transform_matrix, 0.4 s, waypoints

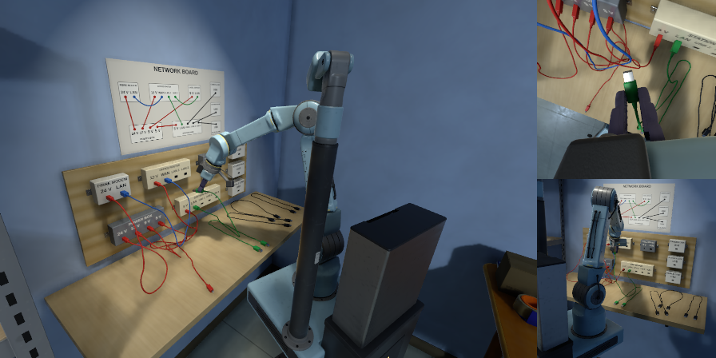R 446 274 1116, 27 36 -89, 79 -61 -1, 15. Base. Camera -395 556 1496, 76 -54 -36, -56 -83 6
matrix: 0.548 0.792 0.269 0.446 0.707 -0.610 0.358 0.274 0.448 -0.006 -0.894 1.116; gripper: 0.015
base: 0.000 0.000 0.000

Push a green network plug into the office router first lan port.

matrix: 0.809 0.428 0.404 0.488 0.382 -0.904 0.193 0.319 0.448 -0.002 -0.894 1.137; gripper: 0.000
